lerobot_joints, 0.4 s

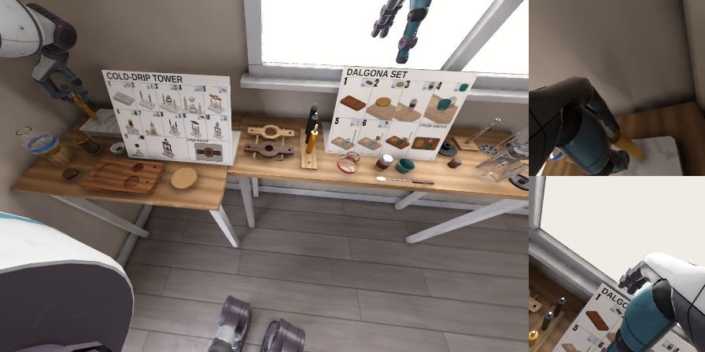R joints 118 38 -61 103 68 -88 40, 780 -78 383, -1 1 -100, 94 34 0, 119, tips 21 -14 152, 30 130 154, 6 130 155. L joints -20 111 18 59 85 -80 114, 562 959 134, 1 0 -100, 61 -79 1, 17, tips 21 -32 153, 23 -84 154, 9 -54 93. Torso joints 374. Base. Camera 220 25 551, 52 19 -83, 35 -94 0
{"right_j1.pos": 117.7, "right_j2.pos": 37.9, "right_j3.pos": -61.1, "right_j4.pos": 102.8, "right_j5.pos": 68.3, "right_j6.pos": -88.5, "right_j7.pos": 39.6, "right_grip.pos": 100, "right_thumb_x.pos": 21.3, "right_thumb_y.pos": -13.6, "right_thumb_z.pos": 151.9, "right_index_x.pos": 29.9, "right_index_y.pos": 129.6, "right_index_z.pos": 153.6, "right_middle_x.pos": 5.8, "right_middle_y.pos": 130.3, "right_middle_z.pos": 154.5, "left_j1.pos": -20.0, "left_j2.pos": 111.2, "left_j3.pos": 17.8, "left_j4.pos": 59.0, "left_j5.pos": 85.4, "left_j6.pos": -79.9, "left_j7.pos": 113.6, "left_grip.pos": 14, "left_thumb_x.pos": 21.3, "left_thumb_y.pos": -31.9, "left_thumb_z.pos": 153.1, "left_index_x.pos": 22.9, "left_index_y.pos": -83.9, "left_index_z.pos": 154.3, "left_middle_x.pos": 8.9, "left_middle_y.pos": -54.1, "left_middle_z.pos": 93.4, "t1.pos": 373.7, "forward.pos": 0.0, "left.pos": 0.0, "turn_left.pos": 0.0}

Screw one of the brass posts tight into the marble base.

{"right_j1.pos": 117.7, "right_j2.pos": 37.9, "right_j3.pos": -61.0, "right_j4.pos": 102.9, "right_j5.pos": 68.3, "right_j6.pos": -88.5, "right_j7.pos": 39.7, "right_grip.pos": 100, "right_thumb_x.pos": 21.2, "right_thumb_y.pos": -13.5, "right_thumb_z.pos": 151.9, "right_index_x.pos": 30.0, "right_index_y.pos": 129.5, "right_index_z.pos": 153.6, "right_middle_x.pos": 5.7, "right_middle_y.pos": 130.2, "right_middle_z.pos": 154.5, "left_j1.pos": -19.7, "left_j2.pos": 111.0, "left_j3.pos": 17.7, "left_j4.pos": 59.1, "left_j5.pos": 85.1, "left_j6.pos": -80.1, "left_j7.pos": 113.5, "left_grip.pos": 9, "left_thumb_x.pos": 21.3, "left_thumb_y.pos": -36.9, "left_thumb_z.pos": 153.1, "left_index_x.pos": 22.9, "left_index_y.pos": -80.9, "left_index_z.pos": 154.3, "left_middle_x.pos": 8.8, "left_middle_y.pos": -54.6, "left_middle_z.pos": 92.9, "t1.pos": 373.7, "forward.pos": 0.0, "left.pos": 0.0, "turn_left.pos": 0.0}
